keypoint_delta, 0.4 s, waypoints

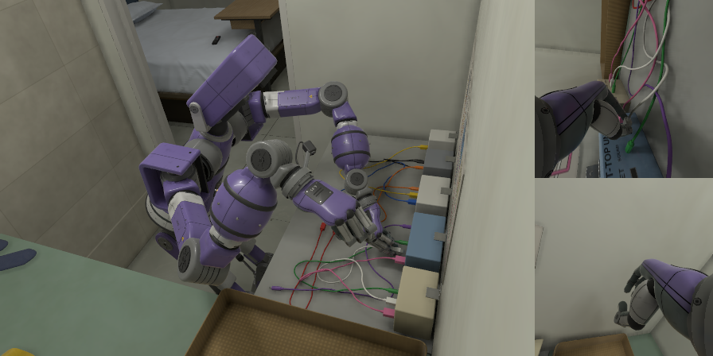R 84 568 504, 40 89 -23, 55 -43 -72, 10, tips 17 29 107, 18 65 108, 7 43 74, -10 41 66. L 228 960 808, 67 68 -30, 38 3 92, 4, tips 15 -33 125, 16 -59 126, 6 -45 63, -11 -44 56. Base. Camera 1015, -9 62 78, 99 15 0

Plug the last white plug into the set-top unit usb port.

R501500500496501504501498497t500499500i500501500m500500500r500500499 L506498500495501493498501501t502488497i502511497m500500500r501501501 B500500500
